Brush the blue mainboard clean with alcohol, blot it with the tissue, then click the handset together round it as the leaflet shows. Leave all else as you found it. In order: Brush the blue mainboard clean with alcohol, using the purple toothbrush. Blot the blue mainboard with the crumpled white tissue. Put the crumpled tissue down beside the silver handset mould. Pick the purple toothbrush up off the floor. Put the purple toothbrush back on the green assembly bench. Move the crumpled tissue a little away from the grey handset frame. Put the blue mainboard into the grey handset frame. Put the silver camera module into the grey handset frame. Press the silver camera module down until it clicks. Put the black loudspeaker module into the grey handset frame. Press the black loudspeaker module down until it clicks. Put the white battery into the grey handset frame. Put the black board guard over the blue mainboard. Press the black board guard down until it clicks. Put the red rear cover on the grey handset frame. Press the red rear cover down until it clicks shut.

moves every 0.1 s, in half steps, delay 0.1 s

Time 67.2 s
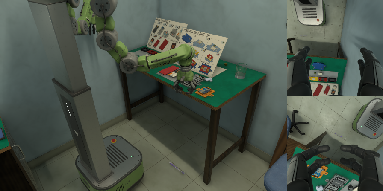C533 R548668513500600501406500534024t518480631i518520630m482520630r482480630e472615516 L398620677501600500434500575126t518574647i518426647m482426647r482574647e388586607

hold
hold
B499500500
R499504499 L499504499
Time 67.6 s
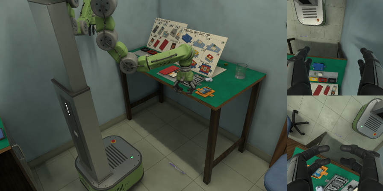C533 R548668513500600500406500534024t518480631i518520630m482520630r482480630e471615515 L397621677500600500433500575126t518574647i518426647m482426647r482574647e387586606

R496510496e500512500 L495510494e500512500
R496518496e500522500 L495516494e500520500
R499524499e500530500 L499524499e501528501
R501530501e501532501 L501532501e501532501
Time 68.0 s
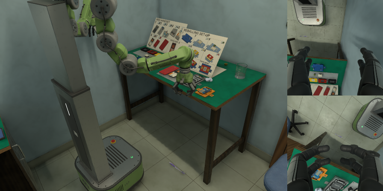C533 R547671512500600501406500534024t518480631i518520630m482520630r482480630e471617514 L396623676500600500433500575126t518574647i518426647m482426647r482574647e387588605

R500538503e500538500 L500540503e500538500
R499544501e500542500 L499544501e500544500
R497550497e499544499 L497548497e500550500
R497550497e499544499 L497550497e499552499
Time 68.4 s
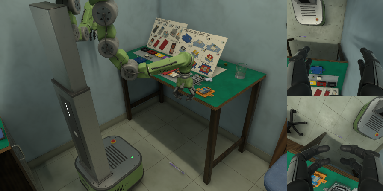C533 R547680513500600500406500534024t518480631i518520630m482520630r482480630e471625514 L397632677500600500433500575126t518574647i518426647m482426647r482574647e387596606

R497548497e500546500 L497548497e500550500
R499544499e500546500 L497546500e500546500
R500544500e500546500 L499546499e500546500
R500544500e500546500 L499544499e500546500
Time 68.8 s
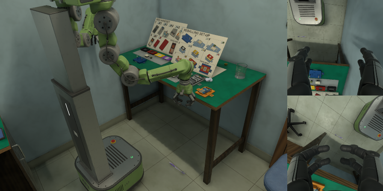C533 R547689513500600500406500534024t518480631i518520630m482520630r482480630e471635514 L397641677500600500433500575126t518574647i518426647m482426647r482574647e387607606

R497544500e500546500 L499542499e500544500
R499542499e500544500 L497542500e500544500
R499544499e500544500 L499546499e500546500
R499544499e500546500 L499546499e500546500
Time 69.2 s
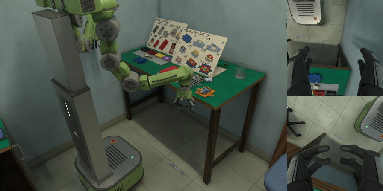C533 R547700513500600500406500534024t518480631i518520630m482520630r482480630e471644514 L397652677500600500433500575126t518574647i518426647m482426647r482574647e387616605

R499546499e500546500 L499546499e500546500
R499544499e500546500 L497544500e500544500
R499544499e500546500 L497544500e500546500
R497546500e500546500 L499546499e500548500
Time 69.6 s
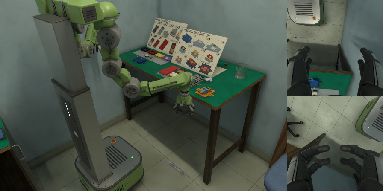C533 R547708513500600500406500534024t518480631i518520630m482520630r482480630e471654514 L397661677500600500433500575126t518574647i518426647m482426647r482574647e387626605

R497544500e500546500 L499544499e500546500
R500544500e500546500 L499544499e500546500
R500542500e500546500 L499544499e500544500
R499544499e500546500 L500544500e500546500
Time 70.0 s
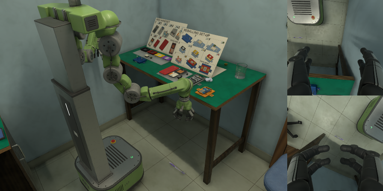C533 R547719513500600500406500534024t518480631i518520630m482520630r482480630e471663514 L397671677500600500433500575126t518574647i518426647m482426647r482574647e387636605

R499542499e500546500 L499542499e500544500
R499546499e500546500 L497544500e500546500
R500546500e500546500 L497546500e500546500
R499546501e500546500 L499548499e500548500
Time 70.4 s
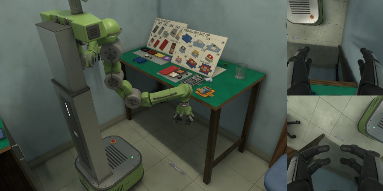C533 R547727513500600500406500534024t518480631i518520630m482520630r482480630e471673514 L397680677500600500433500575126t518574647i518426647m482426647r482574647e387645605

R499542501e500544500 L499544499e500544500
R499542499e500544500 L499542499e500544500
R499544499e500544500 L499542499e500544500
R499544499e500544500 L499544499e500546500
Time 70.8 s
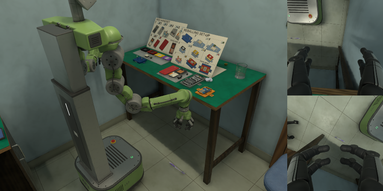C533 R547737513500600500406500534024t518480631i518520630m482520630r482480630e471682514 L397689677500600500433500575126t518574647i518426647m482426647r482574647e387654605

R499542499e500544500 L500542500e500544500
R499540499e500544500 L499542501e500542500
R500542500e500544500 L497544500e500544500
R500544500e500544500 L499544499e500544500
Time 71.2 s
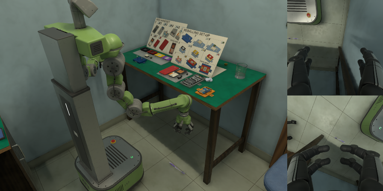C533 R547747513500600500406500534024t518480631i518520630m482520630r482480630e471692514 L397699677500600500433500575126t518574647i518426647m482426647r482574647e387664606

R500542500e500544500 L499542499e500544500
R499542499e500544500 L499542499e500544500
R499544499e500544500 L499544499e500544500
R497544500e500544500 L500544500e500544500
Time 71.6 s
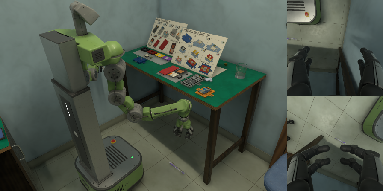C533 R547756513500600500406500534024t518480631i518520630m482520630r482480630e471701514 L397709677500600500433500575126t518574647i518426647m482426647r482574647e387673605

R499540501e500542500 L500540500e500542500
R500536500e500542500 L499536499e500538500
R499530499e501540499 L499530499e500534500
R499524499e500534500 L497524500e500528500
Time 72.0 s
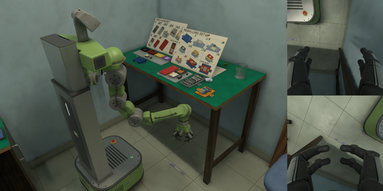C533 R547765513500600500406500534024t518480631i518520630m482520630r482480630e471710514 L397717677500600500433500575126t518574647i518426647m482426647r482574647e387682605

R500518500e500522500 L497518500e500520500
R500510500e500514500 L499512499
Re500506500
hold
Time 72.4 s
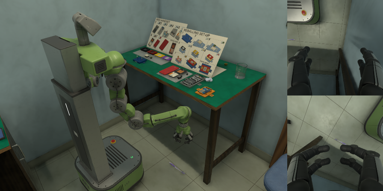C533 R547768513500600500406500534024t518480631i518520630m482520630r482480630e471715514 L397720677500600500433500575126t518574647i518426647m482426647r482574647e387686606

R499500499
hold
hold
hold
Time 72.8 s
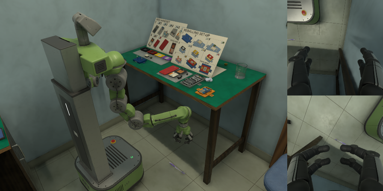C533 R547768513500600500406500534024t518480631i518520630m482520630r482480630e471715514 L397720676500600500433500575126t518574647i518426647m482426647r482574647e387686605

R500504500 L500504500
R500512500e500510500 L500512500e500512500
R499520499e500520500 L497520500e500522500
R497528500e500530500 L497528500e500530500
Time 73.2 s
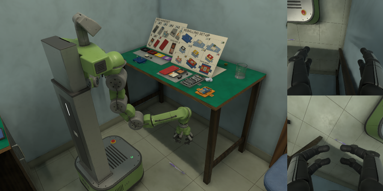C533 R547770513500600500406500534024t518480631i518520630m482520630r482480630e471716514 L397722677500600500433500575126t518574647i518426647m482426647r482574647e387687606

R499534501e500534500 L499534499e500534500
R500540500e500536500 L499540499e500542500
R500544500e500538500 L499544499e500546500
R499544499e500540500 L500544500e500544500
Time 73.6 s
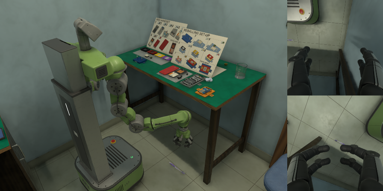C533 R547778513500600500406500534024t518480631i518520630m482520630r482480630e471723514 L397730677500600500433500575126t518574647i518426647m482426647r482574647e387694605

R499542499e500540500 L500544500e500542500
R499540499e500540500 L499540499e500540500
R500538500e500540500 L499540499e500542500
R500536500e500540500 L499538499e500540500
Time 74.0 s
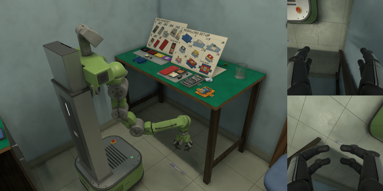C533 R547787513500600500406500534024t518480631i518520630m482520630r482480630e471731514 L397739677500600500433500575126t518574647i518426647m482426647r482574647e387703605

R500538500e500540500 L499538501e500540500
R499538499e500540500 L497538500e500538500
R499538499e500540500 L499538499e500538500
R500540500e500540500 L499540499e500542500
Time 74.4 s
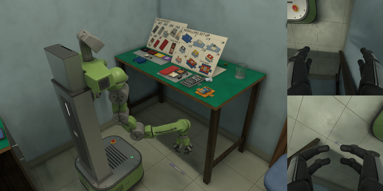C533 R547794513500600500406500534024t518480631i518520630m482520630r482480630e471740514 L397746677500600500433500575126t518574647i518426647m482426647r482574647e387712606

R500540500e500540500 L500540500e500542500
R500540500e500540500 L500540500e500540500
R500538500e500540500 L500540500e500540500
R499540499e500540500 L499540499e500542500
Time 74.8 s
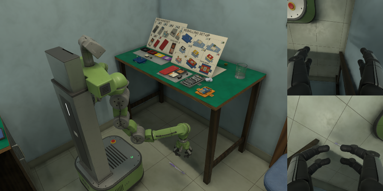C533 R547804513500600500406500534024t518480631i518520630m482520630r482480630e471748514 L397756677500600500433500575126t518574647i518426647m482426647r482574647e387720606

R499538499e500540500 L499540499e500540500
R499540499e500540500 L499540499e500540500
R500536500e500540500 L500536500e500538500
R500536500e500540500 L500536500e500538500
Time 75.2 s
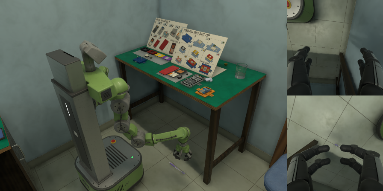C533 R547812513500600500406500534024t518480631i518520630m482520630r482480630e471756514 L397764676500600500433500575126t518574647i518426647m482426647r482574647e387729605

R500536500e500540500 L499536499e500538500
R499542501e500540500 L499542499e500542500
R499540501e500540500 L499542501e500542500
R500540500e500540500 L499540501e500540500
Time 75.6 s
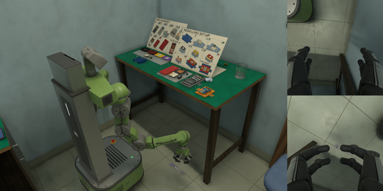C533 R547819513500600500406500534024t518480631i518520630m482520630r482480630e471765514 L397771676500600500433500575126t518574647i518426647m482426647r482574647e387737605

R499536499e500540500 L499536499e500538500
R499538499e500540500 L499538499e500540500
R500538500e500540500 L500538500e500540500
R500538500e500540500 L500540500e500540500
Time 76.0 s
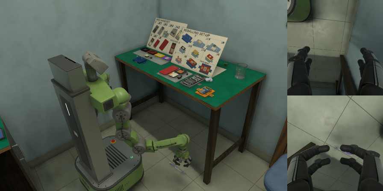C533 R547829513500600500406500534024t518480631i518520630m482520630r482480630e471773514 L397781677500600500433500575126t518574647i518426647m482426647r482574647e387745605

R500538500e500540500 L500538500e500540500
R500538500e500540500 L499538499e500540500
R500538500e500540500 L499538499e500540500
R500538500e500540500 L499540499e500540500
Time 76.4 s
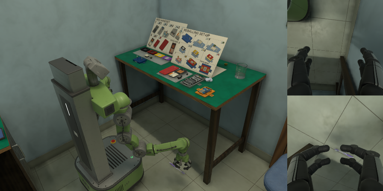C533 R547836513500600500406500534024t518480631i518520630m482520630r482480630e471781514 L397788677500600500433500575126t518574647i518426647m482426647r482574647e387753606

R499540499e500540500 L500540500e500540500
R500540500e500540500 L500538500e500540500
R500538500e500540500 L500538500e500538500
R500532500e500538500 L500534500e500534500
